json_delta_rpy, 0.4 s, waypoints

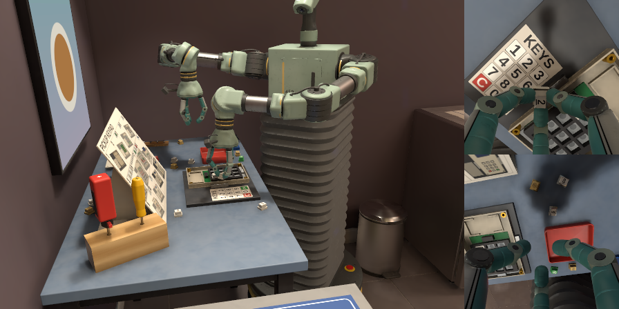R 377 -326 1048, 0 0 -100, -100 0 0, 31, tips 0 -23 147, 20 12 147, -20 12 146. L 521 -109 929, 12 -2 -99, 46 -88 7, 14, tips 0 14 147, 14 -8 147, -11 -8 146. Base. Camera 1542 537 1446, -80 -48 -35, -50 87 -4

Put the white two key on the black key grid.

{"right": {"position": {"x": -0.1, "y": 0.3, "z": 0.3}, "rotation": {"roll": -0.2, "pitch": 0.1, "yaw": 0.4}, "thumb": {"thumb_x": 0.0, "thumb_y": -0.3, "thumb_z": 0.1}, "index": {"index_x": 0.2, "index_y": 0.3, "index_z": 0.1}, "middle": {"middle_x": -0.4, "middle_y": 0.1, "middle_z": 0.1}}, "left": {"position": {"x": -55.8, "y": -69.6, "z": 7.8}, "rotation": {"roll": -6.5, "pitch": -1.3, "yaw": 35.9}, "grip": 0.01, "thumb": {"thumb_x": 0.0, "thumb_y": -5.7, "thumb_z": -2.5}, "index": {"index_x": -5.8, "index_y": 6.0, "index_z": -3.5}, "middle": {"middle_x": 3.7, "middle_y": 2.4, "middle_z": -1.9}}, "base": {"forward": 0.0, "left": -0.1, "turn_left": 0.0}}
